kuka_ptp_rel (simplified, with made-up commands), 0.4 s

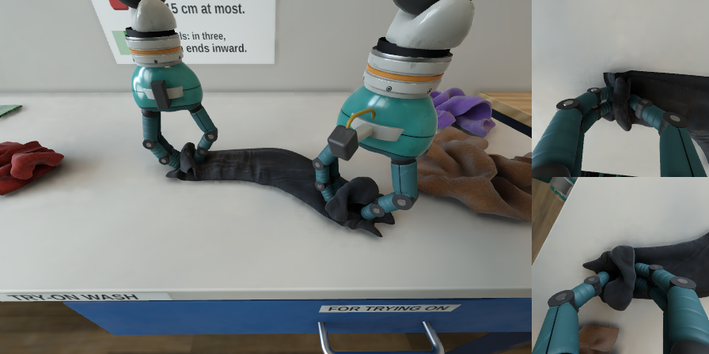R joints 74 49 -75 111 75 -81 34, 393 -118 839, 0 0 -100, 72 69 1, 34, tips 0 -24 146, 12 27 146, -12 26 146. L joints 81 44 -79 86 -97 77 -23, 496 135 839, 0 0 -100, 14 -99 0, 17, tips 0 19 145, 12 -15 146, -12 -16 147. Torso joints 483. Base. Head 0 40. Camera 193 0 1048, 77 0 -64, 0 -100 0

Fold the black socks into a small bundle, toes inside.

R: PTP_REL {A1 0.21, A2 -0.65, A3 0.04, A4 -0.99, A5 0.10, A6 -0.04, A7 -0.34}
R: GRIP(20.2)
R: SET_thumb({thumb_x 0.0, thumb_y 5.7, thumb_z 0.0})
R: SET_index({index_x 0.0, index_y -5.3, index_z -0.1})
R: SET_middle({middle_x 0.0, middle_y -5.0, middle_z 0.1})
L: PTP_REL {A1 0.17, A2 -0.59, A3 -0.01, A4 -0.43, A5 -0.01, A6 0.10, A7 0.18}
L: GRIP(3.2)
L: SET_thumb({thumb_x 0.0, thumb_y -5.4, thumb_z -0.5})
L: SET_index({index_x 0.0, index_y 5.0, index_z 0.2})
L: SET_middle({middle_x 0.0, middle_y 5.1, middle_z 0.1})
